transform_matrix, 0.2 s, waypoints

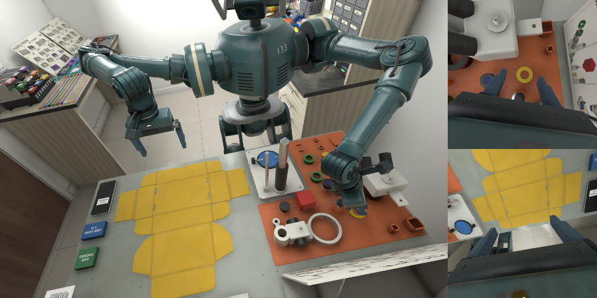R 320 -358 246, 0 0 -100, 0 -100 0, 110. L 520 171 72, 4 50 -86, 94 -30 -13, 64. Base. Camera 775 -187 667, -69 0 -73, 15 98 -14
right matrix: 1.000 0.000 0.000 0.320 0.000 -1.000 0.000 -0.358 0.000 0.000 -1.000 0.246; gripper: 0.110
left matrix: 0.327 0.944 0.039 0.520 0.812 -0.301 0.501 0.171 0.485 -0.132 -0.865 0.072; gripper: 0.064
base: 0.000 0.000 0.000

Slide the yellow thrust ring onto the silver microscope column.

left matrix: 0.076 0.997 0.017 0.526 0.802 -0.071 0.593 0.178 0.592 -0.031 -0.805 0.058
